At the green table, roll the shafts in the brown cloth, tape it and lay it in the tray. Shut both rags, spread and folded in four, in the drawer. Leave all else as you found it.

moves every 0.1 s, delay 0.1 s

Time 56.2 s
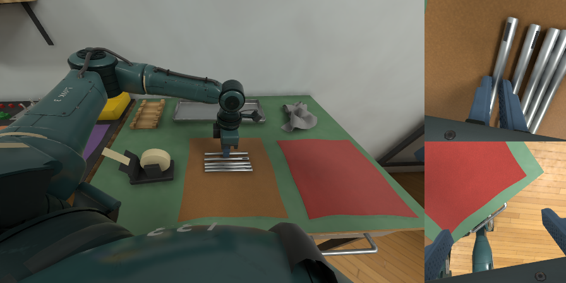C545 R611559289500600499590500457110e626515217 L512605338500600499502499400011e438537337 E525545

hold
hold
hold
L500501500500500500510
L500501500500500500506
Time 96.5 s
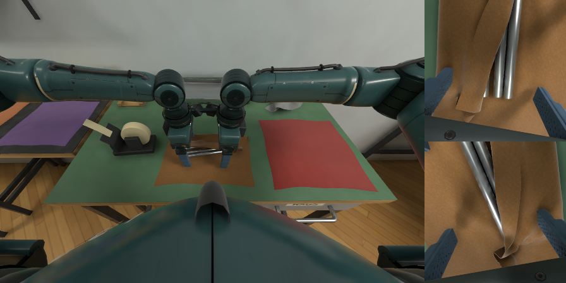C550 R509601324493600501501499600100e586539309 L482602324507600502499502400100e406533306 E500550

R501499500 L500498500
R501497501500500500505 L500497501499500500505
R501494504 L500495503498500500500
R501494507499500500500 L499494504498500500500
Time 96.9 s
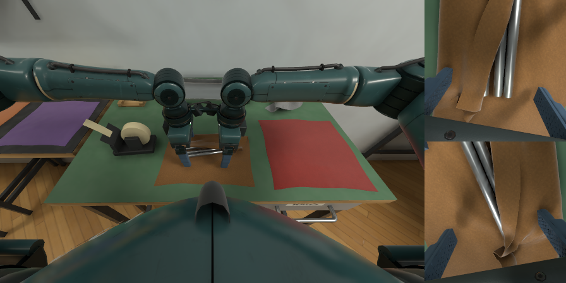C550 R509600324493600501501499600105e586538309 L482601325507600501499501400105e406533306 E500550

R501496510 L499496506
R500499512 L500499507500500500504
R500500513 L500500507
R500501512500500500503 L500501508
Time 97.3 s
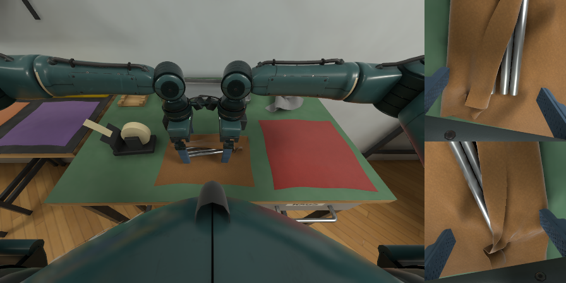C550 R510598328493600500501500600105e586538309 L482599327507600500499500400109e407532306 E500550

R500503510 L500504507
R500507508 L500507505
R500510504 L500509503
R500510501 L500510501
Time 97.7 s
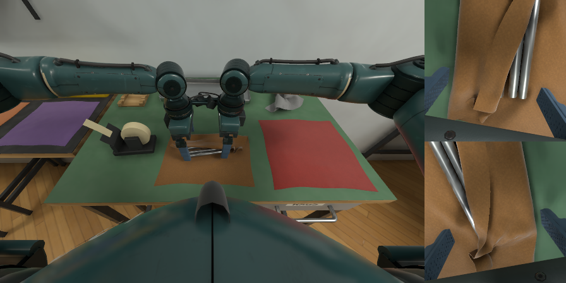C550 R510600332493600500501500600108e585540310 L482601330507600500499500400109e408534307 E500550

R500508500 L500509500
R500506500 L500506500
hold
hold
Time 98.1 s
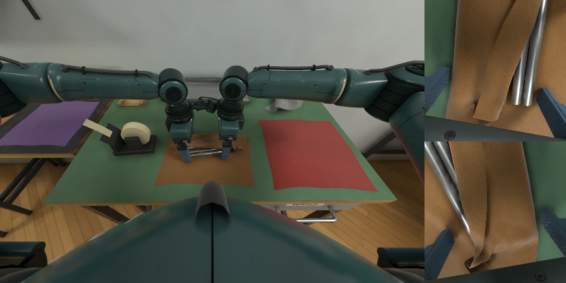C550 R510604332493600500501500600108e585541310 L482605330507600500499500400109e408535307 E500550

hold
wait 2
R500500501500500500497 L500500501500500500497
L500500502
R500500501500500500497 L500500502499500500497
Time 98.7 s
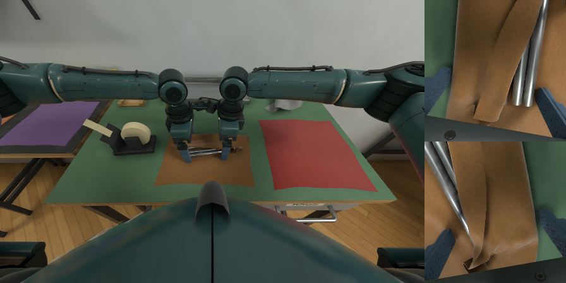C550 R510604333493600500501500600105e584541310 L482605330507600500499500400106e408535307 E500550

R500500501 L500500502
R499500502500500499497 L500500502500500500497
L500500503
R500500501500500500497 L500500503500500500497
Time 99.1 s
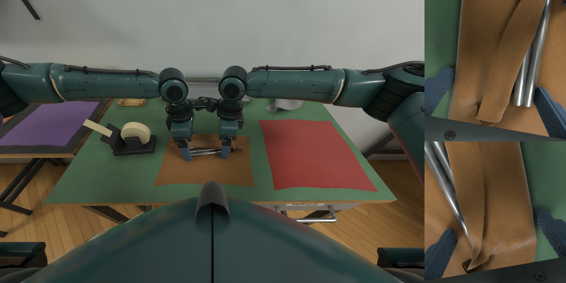C550 R509604333493600500501500600099e584541310 L482605331507600500499500400100e408536307 E500550

R500500501 L501500502
R500500501500500500497 L501500502500500500497
R500500501 L500500503
R500500501500500500497 L499500503500500500497
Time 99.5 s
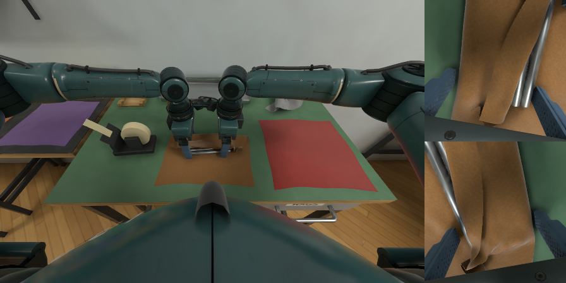C550 R510604334493600500501500600093e584541310 L482605332507600499499499400094e409536308 E500550

R500500502 L500500502
R500500502500500500497 L500500502500500500497
L500500502
R499500501500500500497 L500500502500500500497
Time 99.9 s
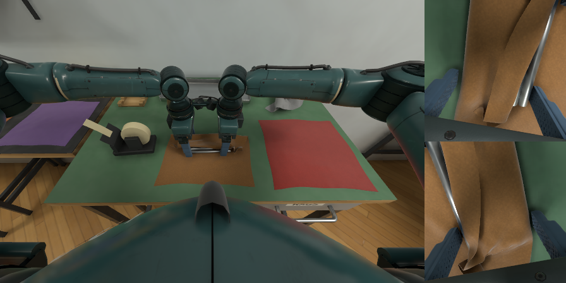C550 R510604334493600500501500600087e584541310 L482605333507600499499499400088e409536308 E500550

L500500502
R500500501500500500497 L500500502500500500497
hold
R500500500500500500497 L500500501501500500497
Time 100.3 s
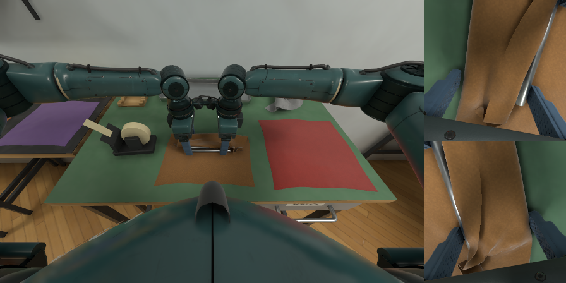C550 R509604335493600500501500600081e583541310 L482605334507600499499499400082e409536308 E500550

R500500500
R500500500500500500497 L500500500500500500497
L500500500
L500500501500500500497
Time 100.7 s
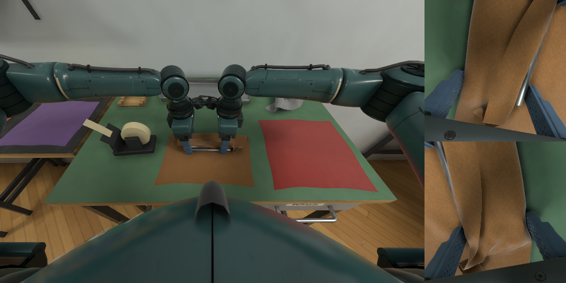C550 R509604335493600500501500600075e583541310 L482605334507600500499500400077e409536308 E500550

hold
L500500500500500500497
hold
R500500501500500500497
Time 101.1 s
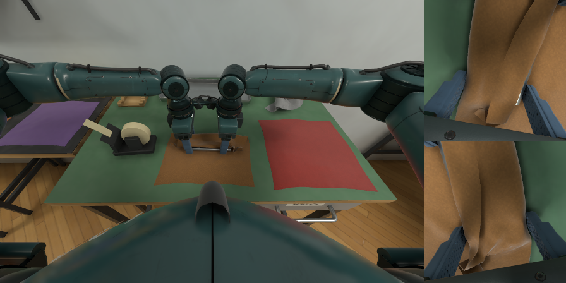C550 R509604335493600500501500600075e583541310 L482605334507600500499500400071e409536308 E500550

hold
R500500500
hold
hold
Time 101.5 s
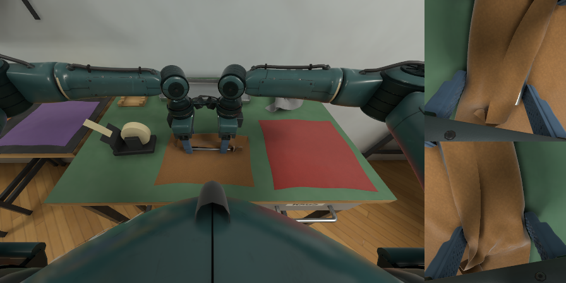C550 R509604335493600500501500600072e583541310 L482605334507600500499500400071e409536308 E500550

hold
hold
hold
R500501500500500500497 L500501500500500500497
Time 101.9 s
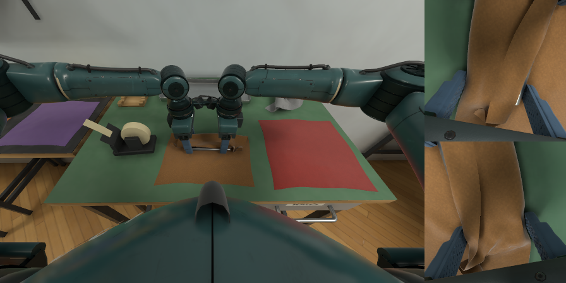C550 R509604335493600500501500600072e583541310 L482605334507600500499500400071e409536308 E500550

R500501499
R500501499500500500497
hold
R500501499500501500497 L500501500500500501497
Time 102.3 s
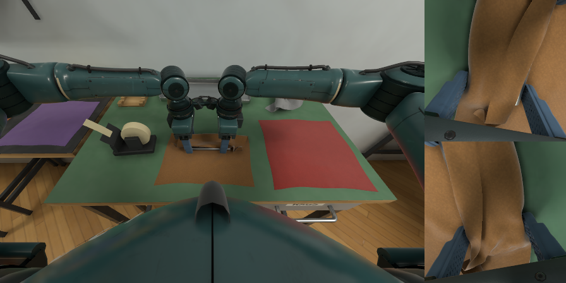C550 R509604335493600500501500600066e583541310 L482605334507600500499500400068e409536308 E500550

R500501498
L500501500500500500497
hold
hold
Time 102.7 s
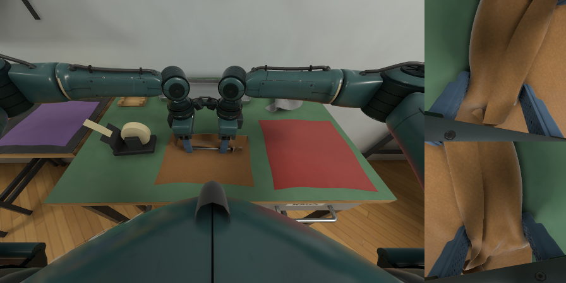C550 R509604334493600500502500600063e583542310 L482605334507600500499500400062e409536308 E500550

R500500500500499500497 L500501500500500500497
hold
R500500499 L499501500500500500496
R500500499500500500497 L499501500500500500508
hold
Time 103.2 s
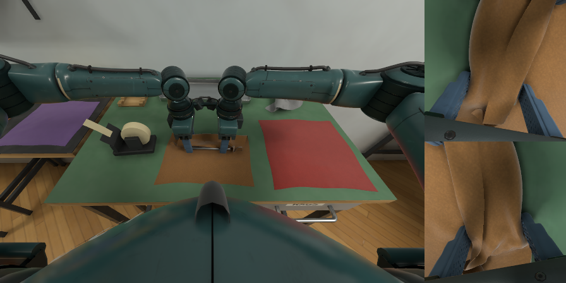C550 R509604334493600501502499600061e584541310 L482605334507600499499500400061e409536308 E500550

hold
L500501500
hold
hold
R500500499
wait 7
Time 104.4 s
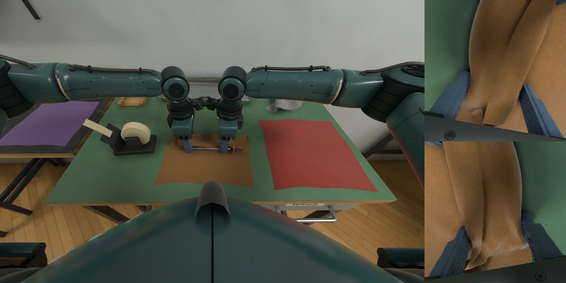C550 R509604334493600501502499600061e584541310 L482605334507600499498499400061e409536308 E500550

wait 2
L499500500
hold
L500500500
R501499500 L500499500
R501499500499499500500
R500498500 L499499500501499500500
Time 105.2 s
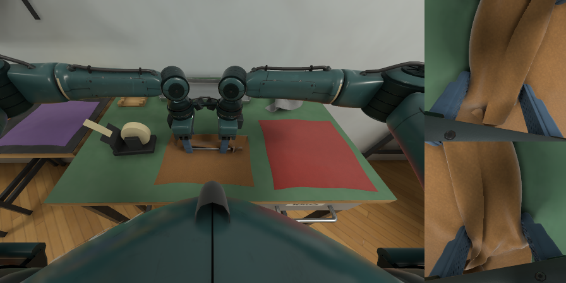C550 R509604334493600500501500600061e584541310 L482605334507600499499499400061e409536308 E500550

L499499500
L499498500
R501498500 Le501494500
R501498500
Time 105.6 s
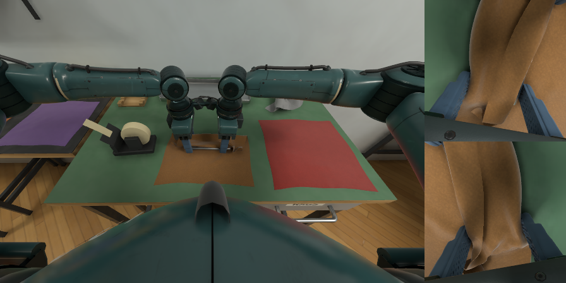C550 R509603334493600500501500600061e584541310 L482604334507600500499500400061e409535308 E500550

L500499500
hold
L499500500
L499500500
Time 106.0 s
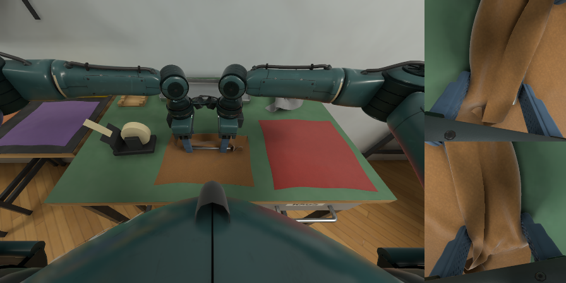C550 R509603334493600500501500600061e584541310 L482604334507600500499500400061e409534308 E500550

hold
R501500500
L499500500500500501508
hold
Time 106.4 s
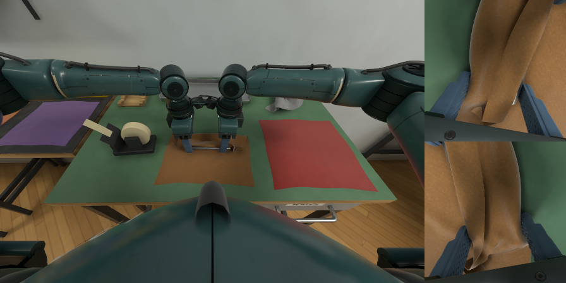C550 R509603334493600500501500600061e584541310 L482604334507600500499500400061e409534308 E500550

hold
hold
hold
hold
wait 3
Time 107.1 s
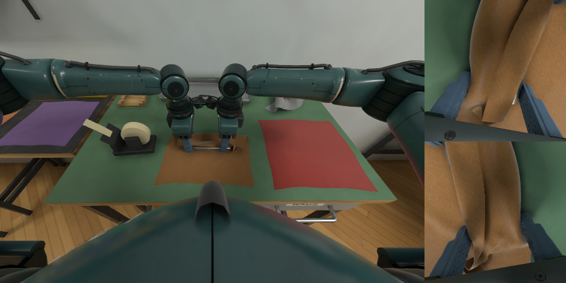C550 R509603334493600500501500600060e584541310 L482604334507600500499500400061e409534308 E500550

hold
hold
hold
hold
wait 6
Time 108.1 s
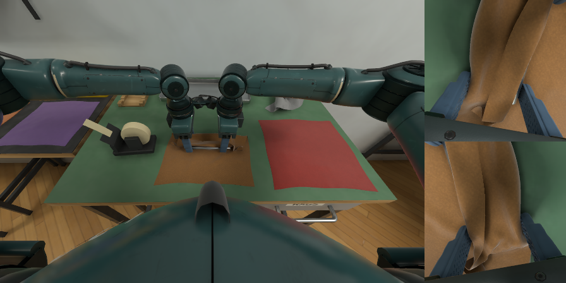C550 R509603334493600500501500600060e584541310 L482604334507600500499500400061e409534308 E500550

L499501500500500500508
hold
hold
hold
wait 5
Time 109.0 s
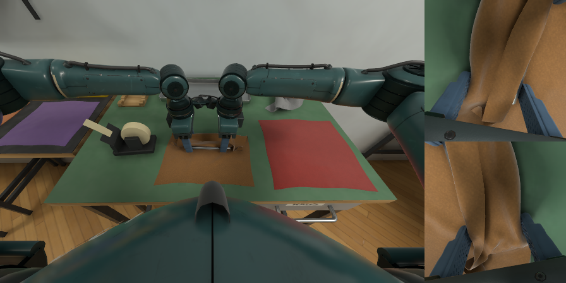C550 R509603334493600500501500600060e584541310 L482604334507600500499500400060e409534308 E500550

hold
hold
hold
hold
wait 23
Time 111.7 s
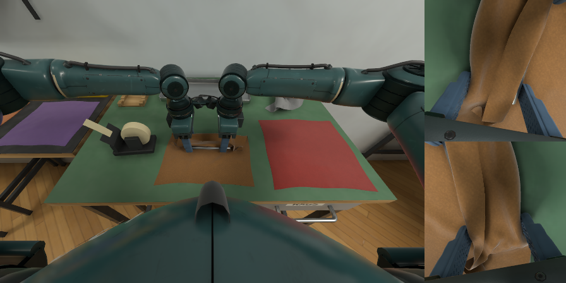C550 R509603334493600500501500600060e584541310 L482604334507600500499500400060e409534308 E500550

hold
hold
hold
hold
hold
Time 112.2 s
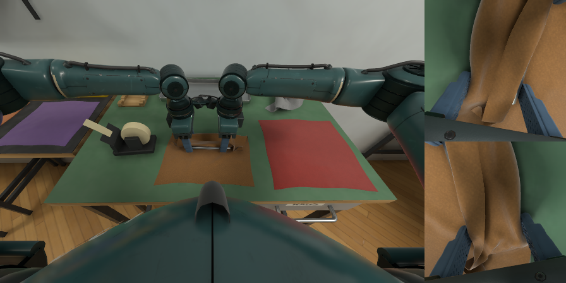C550 R509603334493600500501500600060e584541310 L482604334507600500499500400060e409534308 E500550

hold
hold
hold
hold
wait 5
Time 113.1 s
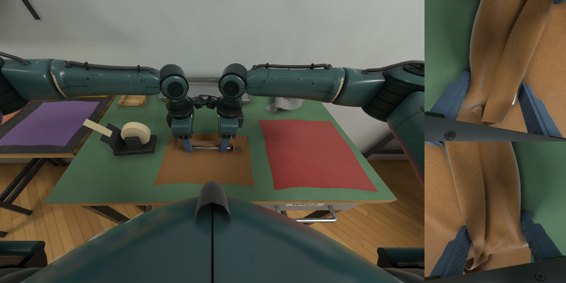C550 R509603334493600500501500600060e584541310 L482604334507600500499500400060e409534308 E500550

hold
hold
hold
hold
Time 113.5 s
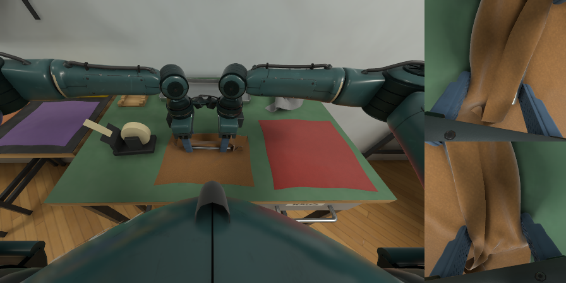C550 R509603334493600500501500600060e584541310 L482604334507600500499500400060e409534308 E500550

hold
hold
hold
hold
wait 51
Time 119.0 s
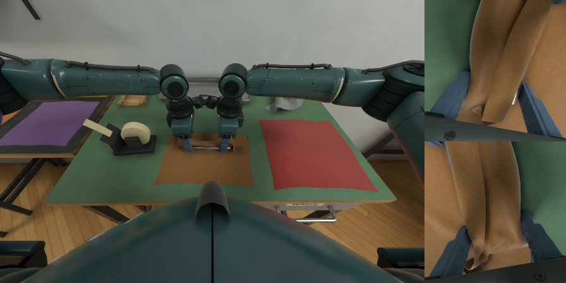C550 R509603334493600500501500600060e584541310 L482604334507600500499500400060e409534308 E500550

hold
R501501500500499500496 L499501500500500501506
hold
R501501500500500500506 L499501500500500501506
R501501500
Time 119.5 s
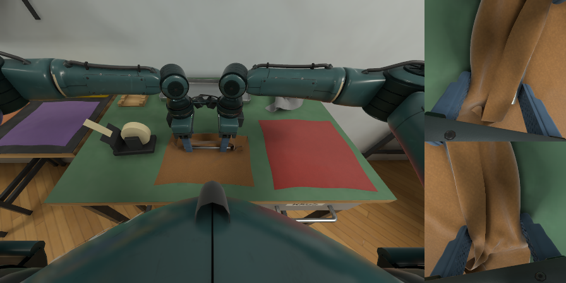C549 R509602334492600500501500600059e584541310 L482603334507600500499500400059e409534308 E500550

R501501500500500499506 L500502500500500500506
R501502500500500499506 L500502500500500500506
R499500500500500500506 L500500500500500500506
R499499499500500500506 L500499500500500500506
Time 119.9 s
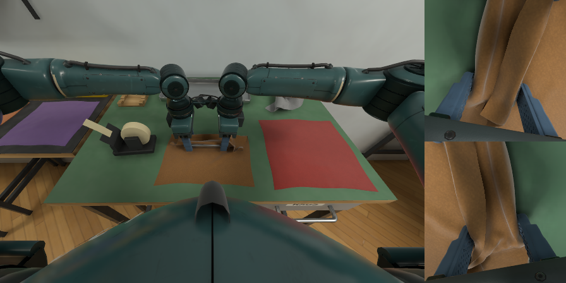C550 R510602334493600500501500600051e584541310 L482604334507600501500501400051e409534308 E500550

R500499500499500500506 L500499500500500500506
R500500500499500500506 L500499500500500500506
R500501500500500500506 L500500500500500500506
R500501500500500500506 L500501500499500500506
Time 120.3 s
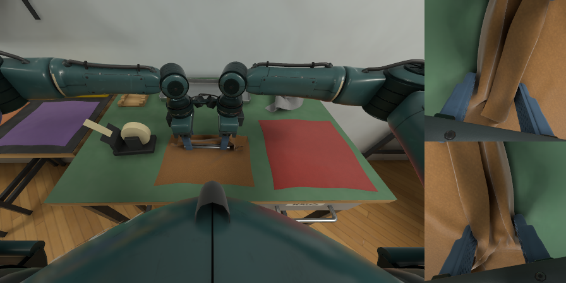C549 R510602334493600500501500600044e584541310 L482603334506600501500501400047e409534308 E500550

R500502500500500500506 L500502500499500500506
L500503500500500500506
L500504500500501500506
L500504500
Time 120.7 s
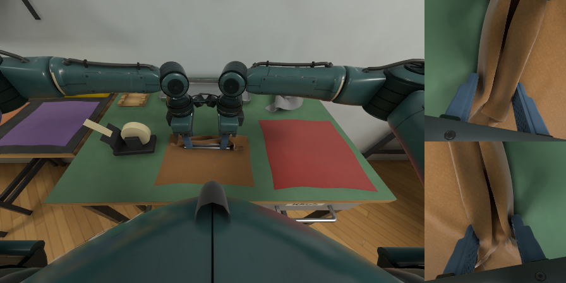C549 R510602334493600500501500600040e584541310 L482602334506600500499500400040e409534308 E500550

L500504500500500500500
hold
hold
hold
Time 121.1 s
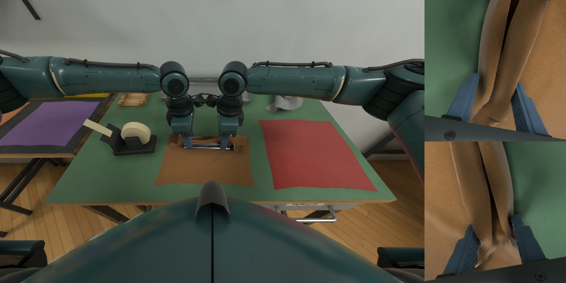C549 R510602334493600500501500600040e584541310 L482602334506600500499500400040e409534308 E500550

hold
hold
hold
hold
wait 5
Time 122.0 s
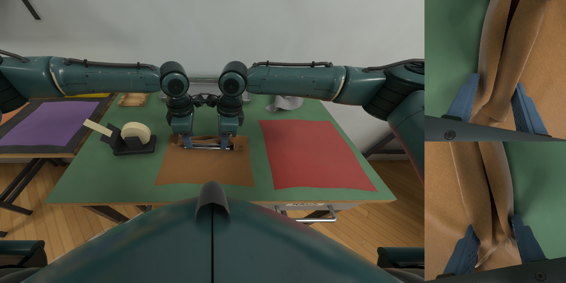C549 R510602334493600500501500600040e584541310 L482602334506600500499500400040e409534308 E500550

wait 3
R500502500
R500501500 L500502500
R500499500 L500500500
R500496500e501494499 L500498500
R500494500 L500496500500500499500
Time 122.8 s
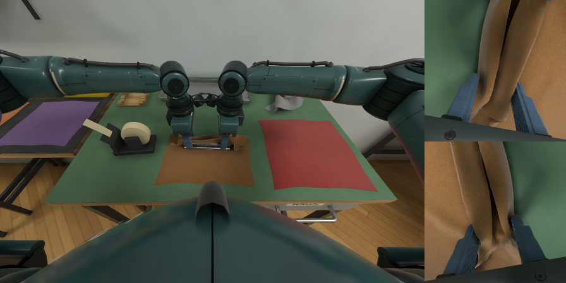C550 R510601334493600500501501600040e584539310 L482602334506600500499500400040e409533308 E500550

R500493500 L500494500
R500495500 L500495500
L500497500
R500499500
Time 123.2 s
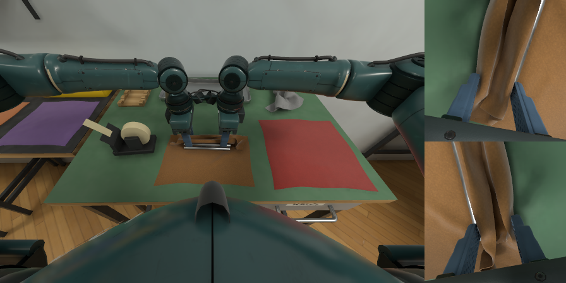C550 R510599334493600500501500600040e584538310 L482600334507600500499500400040e409533307 E500550

hold
hold
hold
hold
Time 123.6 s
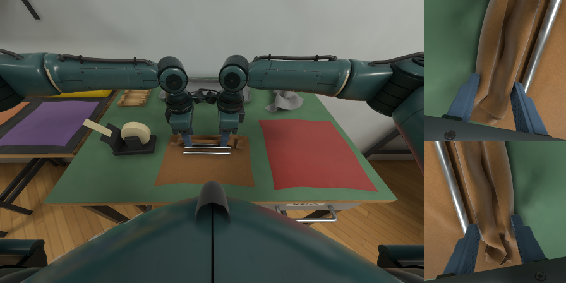C550 R510598334493600500501500600040e584538310 L482600334507600500499500400040e409533307 E500550

hold
hold
hold
hold
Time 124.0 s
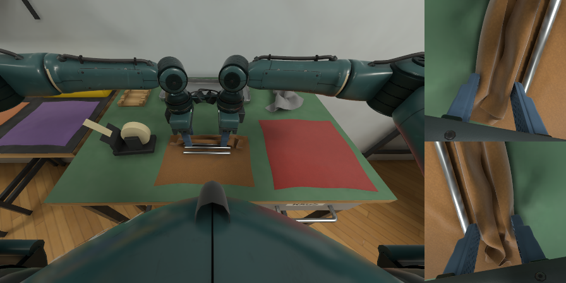C550 R510598334493600500501500600040e584538310 L482600334507600500499500400040e409533307 E500550

hold
R500498500501500500500 L500497500
R502494501501500500504 L499494500500500500504
R505489501 L496488500
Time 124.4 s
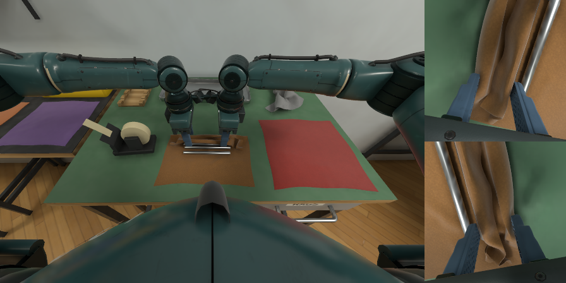C550 R510597334493600500501500600042e584537310 L482599334507600500499500400043e408532307 E500550

R507486500 L492485500
R512488499 L488487501
R517491499 L486491502
R519494499 L485494502
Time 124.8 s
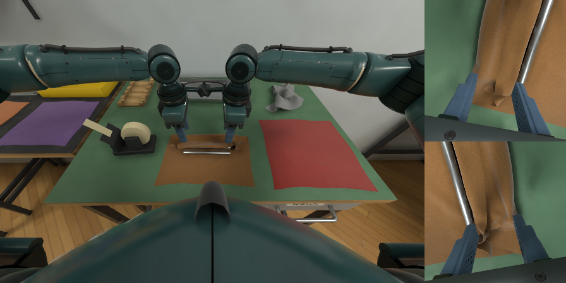C550 R515592334493600501501500600044e589535308 L477593334507600500499500400044e405530305 E500550

R518495499 L485495502
R514497499 L488497501
R509498499 L492498501
R504499500500500500500
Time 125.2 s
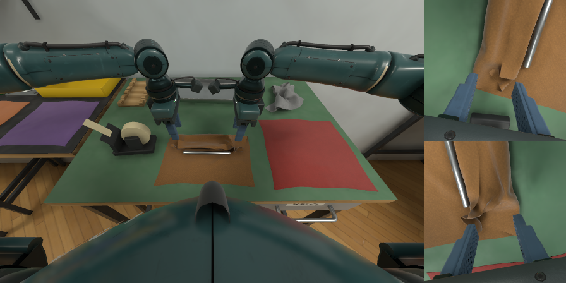C550 R521591333493600501501500600044e594535305 L472592335507600500499500400044e401530303 E500550

R502500500
hold
hold
hold
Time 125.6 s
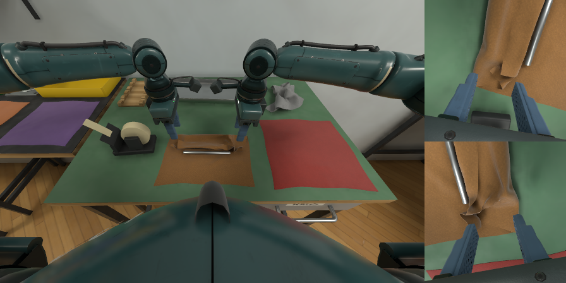C550 R521591333493600501501499600044e595535305 L472592335507600500499500400044e401530302 E500550

hold
R500500498 L499501499500500500503
R501501495 L499503498500500500505
R503501490 L498505496
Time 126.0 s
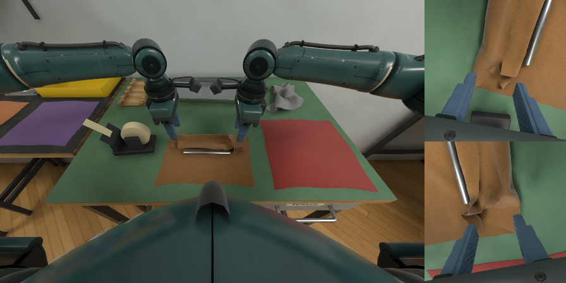C550 R522591332493600501501499600044e595535305 L471592335507600500499500400049e400530302 E500550

R505502487 L498507495499500500503
R505505486 L498509494
R504508487e506500496 L498511494e498501499
R503511490 L498513496
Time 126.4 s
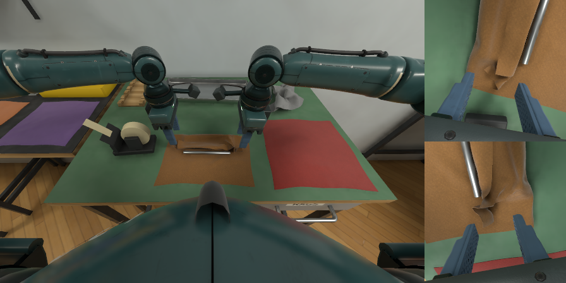C550 R523593326493600501501499600044e598536303 L471596332507600499499499400052e399531302 E500550

R501514495 L499515499
R500517498 L500517500
R500516500 L500515500
R500511500 L500511500
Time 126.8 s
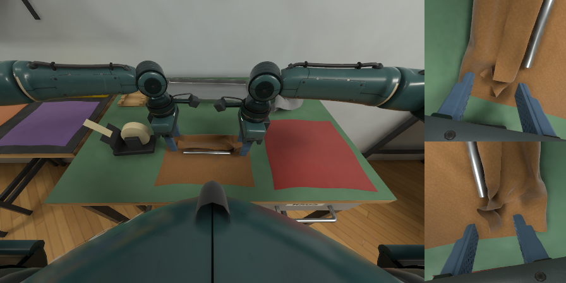C550 R524600325493600500501500600044e599539303 L470603332507600499499499400052e399534302 E500550

R500507500 L500507500
hold
R500501500
L500500500
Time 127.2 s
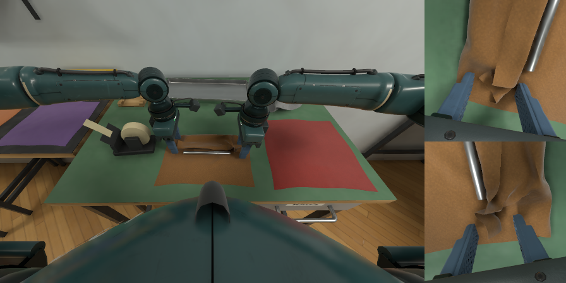C550 R524602325493600501501500600044e599540303 L470605332507600499499499400052e399535302 E500550

hold
R500500500500500500492 L500500500500500500492
hold
hold
hold
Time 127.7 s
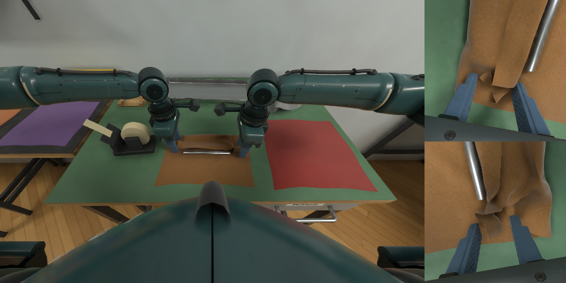C550 R524602325493600501501500600036e599540303 L470605332507600499499499400044e399535302 E500550

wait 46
R500500500500500500493 L500500500500500500490
hold
hold
hold
R500500500500500500493 L500500500500500500492
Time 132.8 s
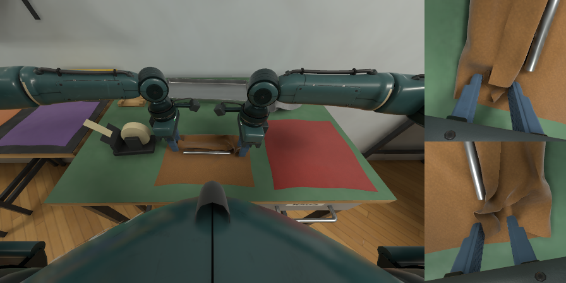C550 R524602325493600501501500600029e599540303 L470605332507600499499499400034e399535302 E500550

hold
hold
hold
R500500500500500500492 L500500500500500500491
